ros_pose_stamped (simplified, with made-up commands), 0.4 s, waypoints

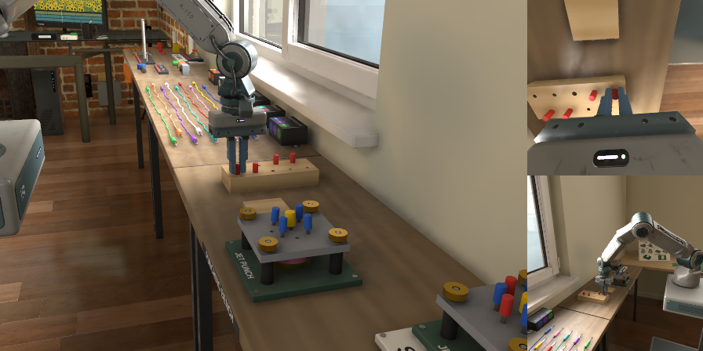R 554 138 53, 0 0 -100, -100 -6 0, 11. Base. Camera 327 -883 428, 25 90 -35, 96 -26 2
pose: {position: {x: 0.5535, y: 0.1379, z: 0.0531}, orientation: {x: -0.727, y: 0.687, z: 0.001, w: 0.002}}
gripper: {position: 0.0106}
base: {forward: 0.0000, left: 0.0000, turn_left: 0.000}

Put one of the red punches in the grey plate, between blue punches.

pose: {position: {x: 0.5525, y: 0.1377, z: 0.0674}, orientation: {x: -0.727, y: 0.687, z: 0.001, w: 0.003}}
gripper: {position: 0.0000}
